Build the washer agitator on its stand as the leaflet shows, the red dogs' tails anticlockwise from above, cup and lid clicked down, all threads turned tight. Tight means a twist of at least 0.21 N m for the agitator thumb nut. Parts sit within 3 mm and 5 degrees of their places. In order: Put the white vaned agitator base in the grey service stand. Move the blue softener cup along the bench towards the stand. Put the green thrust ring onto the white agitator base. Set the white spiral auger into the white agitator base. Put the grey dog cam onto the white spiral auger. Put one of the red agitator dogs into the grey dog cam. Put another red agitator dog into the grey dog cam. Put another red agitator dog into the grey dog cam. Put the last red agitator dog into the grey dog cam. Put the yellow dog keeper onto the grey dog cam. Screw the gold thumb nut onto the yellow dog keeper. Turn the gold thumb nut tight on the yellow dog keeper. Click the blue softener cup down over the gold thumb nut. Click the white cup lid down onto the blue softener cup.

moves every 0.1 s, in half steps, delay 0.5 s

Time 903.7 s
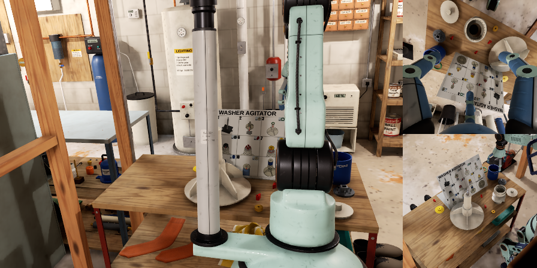C520 R580580539499600500408500539117t500433647i557533647m442534647e564497456

hold
hold
hold
hold
R518512509
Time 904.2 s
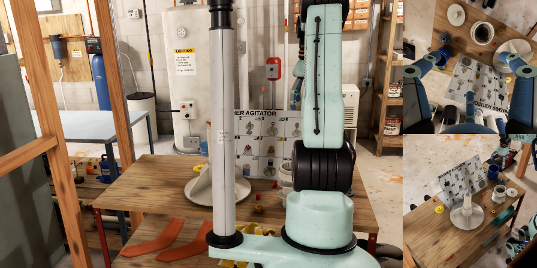C520 R587580538499600500408500539117t500433647i557533647m442534647e570497455

R537526524
R558546539
R573562549500498500500
R583572553
R586574555501498498500
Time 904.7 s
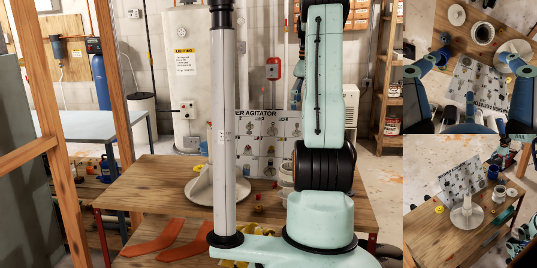C520 R588580538499600500408500539117t500433647i557533647m442534647e571498456

R583574553
R576572548
R566566542
R557566538502498497500
R552574534
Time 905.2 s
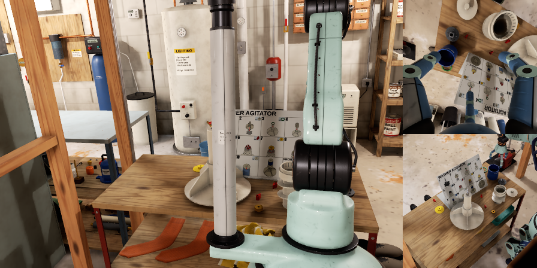C520 R606595550499600499407499538117t500433647i557533647m442534647e580508474

R545580530503498499500
R533578522
R522566514
R510548507501500498500
R503532502
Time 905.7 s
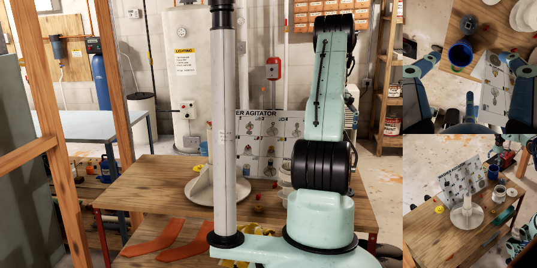C520 R625614562500600499407500536117t500433647i557533647m442534647e591525489

R502514501
hold
hold
hold
hold
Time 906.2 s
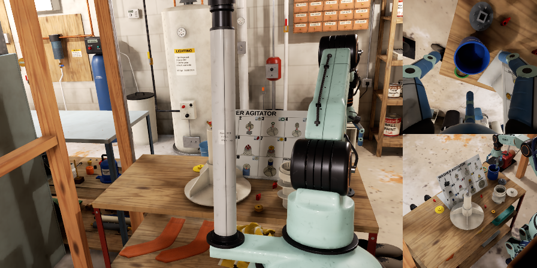C520 R631632566500600499407500536117t500433647i557533647m442534647e596535495

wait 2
R496520499
R492542497
R492552497
R494548498
R497544498
R500536500
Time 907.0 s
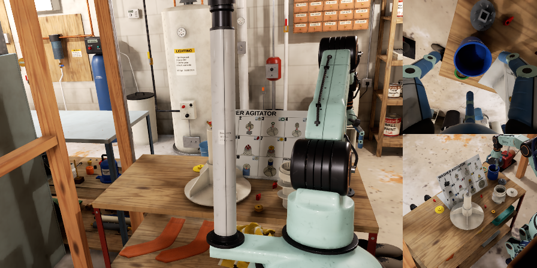C520 R631634566500600500407500536117t500433647i557533647m442534647e596536496

R500520500
hold
hold
hold
Rt500509500i495497500m504497500
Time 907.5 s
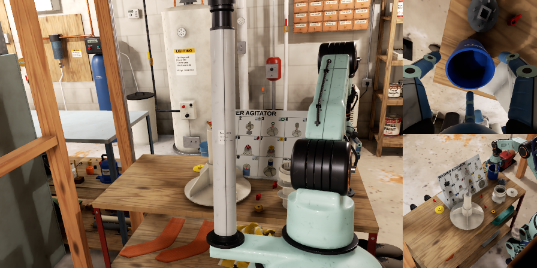C520 R630647566500600500407500536117t500433647i557533647m442534647e597541499

Rt500515500i490494500m510494500
Rt500513500i490494500
Rt500506500i490494500m510494500
Rt500492500i499500500m501500500
Rt500501501i489493500m512493500
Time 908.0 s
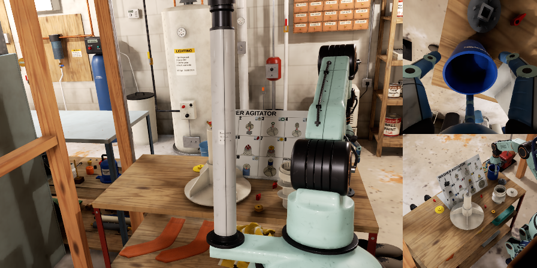C520 R630648566500600500407500536115t500435647i557533647m443533647e597541499

Rt500513500i476486497m524486497
Rt500524498i467482493m533482493
Rm531484493
hold
hold
hold
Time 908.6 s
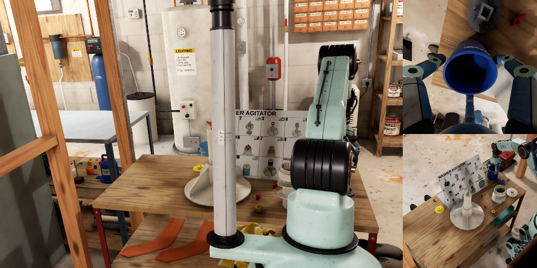C520 R630648566500600500407500536094t500443647i547526647m453526647e597541499

R500476500
R496448499
R477422494
R455406489
R433404482
R415410472
R406418464
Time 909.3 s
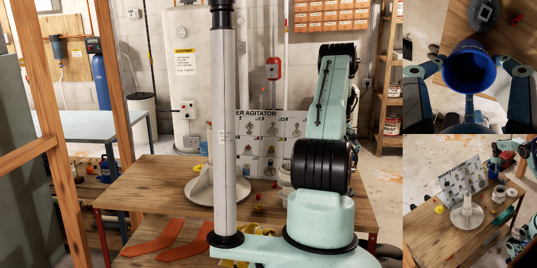C520 R630643566500600500407500536091t500445647i546525647m454525647e596538497

R399426457
R395438452
R393446448
R390454448
R386462448
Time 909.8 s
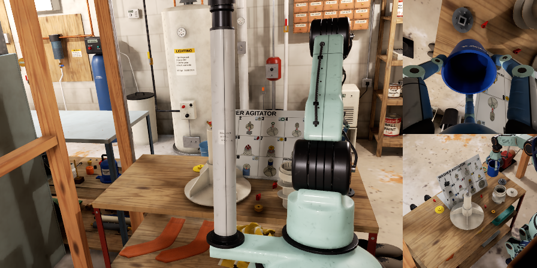C520 R610618559500600500407500536091t500445647i546525647m454525647e584518485

R384472447
R381478447
R380486453
R377494457
R374504462
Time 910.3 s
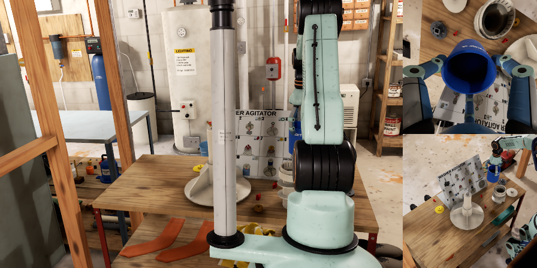C520 R581604546501600501407500536091t500445647i546525647m454525647e571503468

R372510468
R372516475
R372524482
R371530491
R371534498
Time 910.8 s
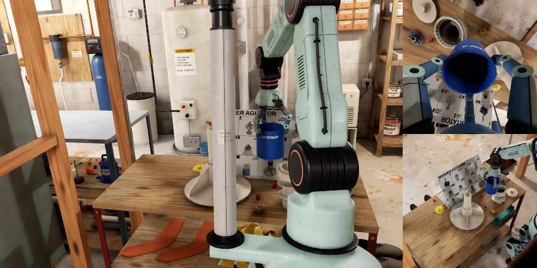C520 R547601533501600501407500536091t500445647i546525647m454525647e563498457

R373540507
R376542513499500502500
R377546522
R378550527
R383554535
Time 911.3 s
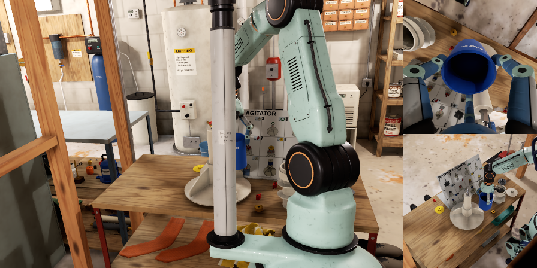C520 R513608528501600500407500536091t500445647i546525647m454525647e552502464

R386558542
R390560547
R398560548i469485493m531485493
R411560547
R426560542
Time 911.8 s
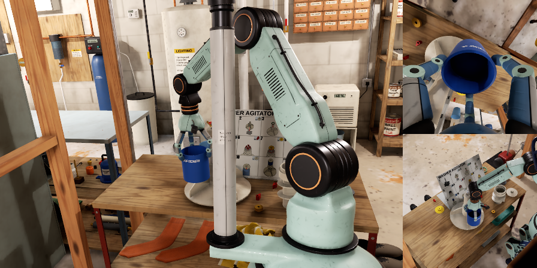C520 R480621535501600499407501536091t500445647i546525647m454525647e531516479

R447556532
R466552523
R485542512
R495532504
R499516502
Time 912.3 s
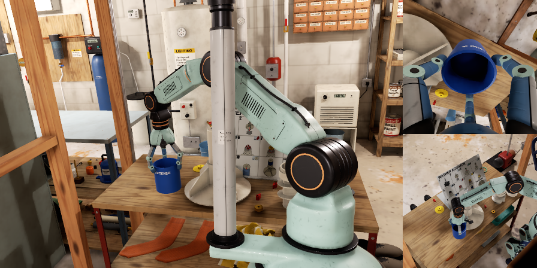C520 R454637547501600499407501536091t500445647i546525647m454526647e511543490

hold
hold
hold
R500502500
R500504500
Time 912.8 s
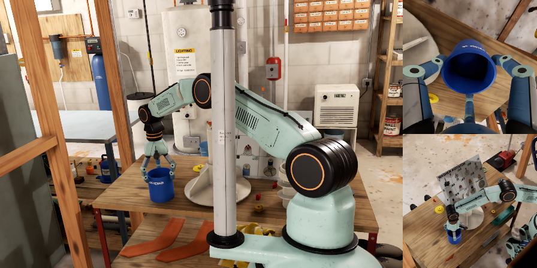C520 R450647550500600499407500536091t500445647i546525647m454526647e507554492

R500508500
R500508500
R500506500
R500500500
hold
hold
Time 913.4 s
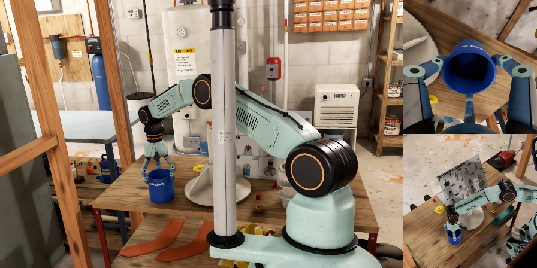C520 R450648550500600500407500536091t500445647i546525647m454526647e507554492

Rt500520498i468486493m531485493
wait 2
Rt500504500i483493498m517492498
Rt500496502i511506500m489506500
Rt500486499i513508499m486508499
Rt500479496i514509498m486509498
Rt500479495i506504499m494505499
Rt500479493i498499500m502499500
Rt500483494i495498501m505497501
Rt500486494m505497501
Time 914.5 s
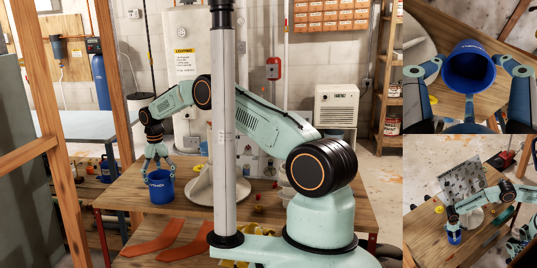C520 R450648550500600500407500536104t500439648i552529647m447529647e507554492

Rt500490495i497499500
Rt500492496
Rt500494497m501500500
Rt500495497
R500496500t500495497
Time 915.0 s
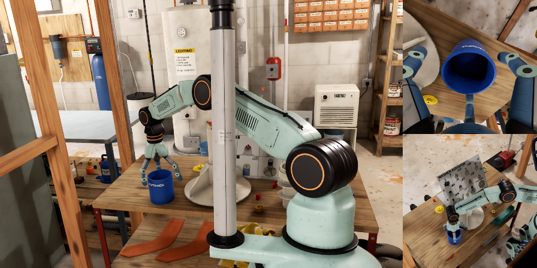C520 R450648550500600500407500536130t500408639i555532647m445531647e507555492

R500472500t500495497
R503444499t500495496
R512412501500504500500t500495496
R523390506500510500500t500495496
R547384509500512500500t500495496
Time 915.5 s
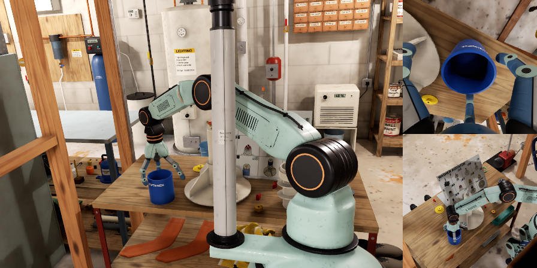C520 R450648550500600500407500536134t500398633i553531647m446531647e507554492

R570390511500514500500
R588404508500518500500
R601416507500518500500
R615428505498520499500
R620442501498520499500
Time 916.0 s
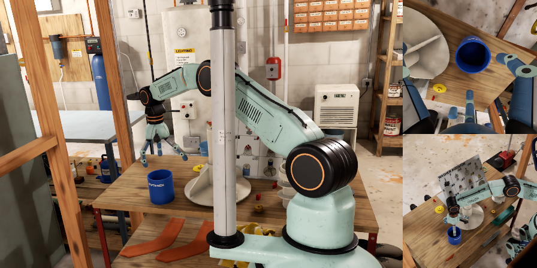C520 R455623551499600500409499541140t500390627i553531647m446531647e514540489

R625456500500522500500
R632468497500522500500
R633478495500522500500
R633486495498524499500
R633496495498524499500
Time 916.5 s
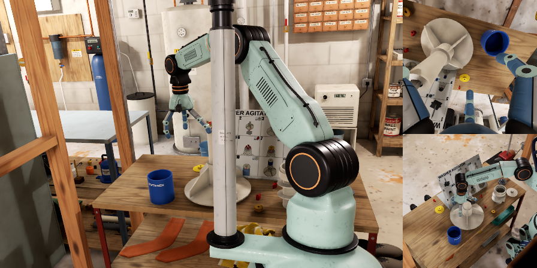C520 R484601553498600501418498557141t500388626i553531647m446531647e534519483

R633506495500524500500
R633512495501524498500
R631516494501524498500
R632522497501526498500
R631528501501526498500
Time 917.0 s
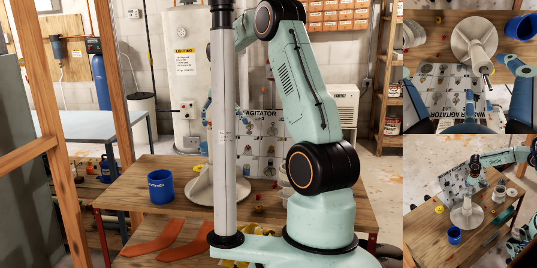C520 R520596552497600502432497574141t500388626i553531647m446531647e553507473

R629532505501526498500
R628536506501524498500
R628540511501524498500
R626544517501524498500
R623550525501524498500
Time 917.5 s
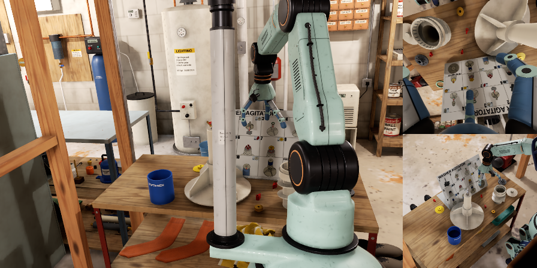C520 R557601551497600503452496588141t500388626i553531647m446531647e565503469

R619552531501524498500
R616556539501522498500
R613560547501522498500
R604564557502522497500
R595568566504520498500
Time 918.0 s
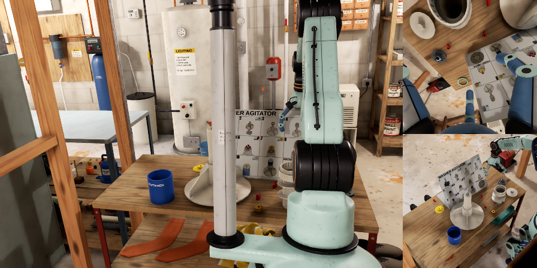C520 R596614555498600505476495597141t500388626i553531647m446531647e576509476

R583576574503518499500
R569582580503518499500
R549588574502516497500
R529586560502512497500
R514578543504510498500
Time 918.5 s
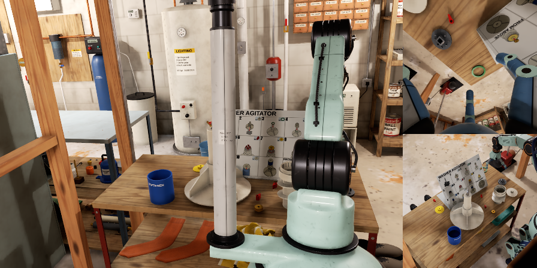C520 R622628568499600505494495600141t500388626i553531647m446531647e591529492

R506566528503506499500
R502548516503504499500
R500530507
R498514503
hold
